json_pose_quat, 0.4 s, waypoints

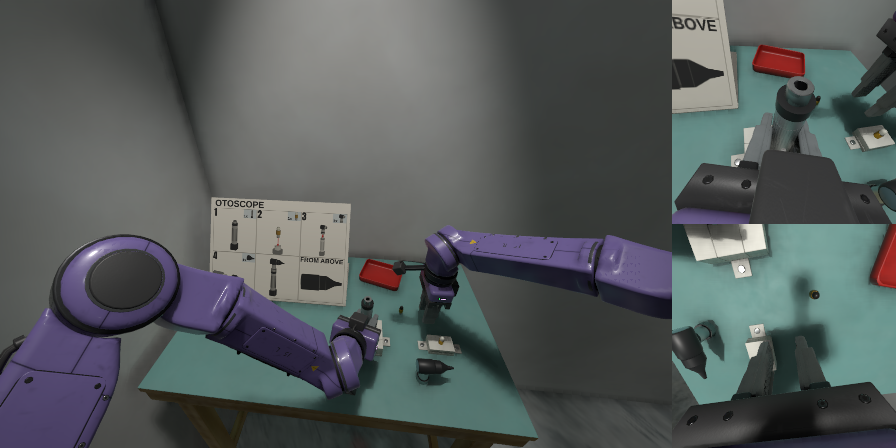R 557 -242 78, 2 0 -100, 100 -9 2, 30. L 542 -87 78, 81 -38 -45, -43 -91 0, 30. Camera 139 -2 614, 84 -2 -54, -2 -100 0
{"right": {"position": [0.557, -0.242, 0.078], "rotation": [0.005, 0.740, 0.673, 0.009], "gripper": 0.030}, "left": {"position": [0.542, -0.087, 0.078], "rotation": [0.114, 0.832, -0.186, 0.510], "gripper": 0.030}}

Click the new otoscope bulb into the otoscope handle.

{"right": {"position": [0.512, -0.272, 0.073], "rotation": [0.000, 0.740, 0.673, 0.006]}, "left": {"rotation": [0.114, 0.833, -0.185, 0.509], "gripper": 0.020}}
